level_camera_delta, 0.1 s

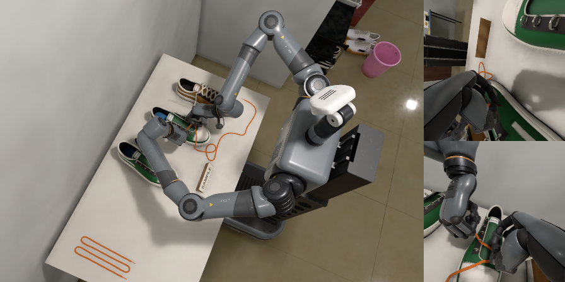R 69 1345 568, -26 94 -24, -85 -10 51, 0, tips 16 41 107, 24 50 109, 6 45 63, -14 43 57. L -4 1373 532, 4 78 62, -79 -35 50, 0, tips 17 -39 108, 24 -50 109, 6 -44 74, -13 -40 66. Base. Camera 1452, 10 93 34, 99 -11 0

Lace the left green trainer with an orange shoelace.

R512493495484514502500t501502499i500499499m500499503r500499503 L493491500516518515500t501494497i499506496m500500497r500500497 B500500500
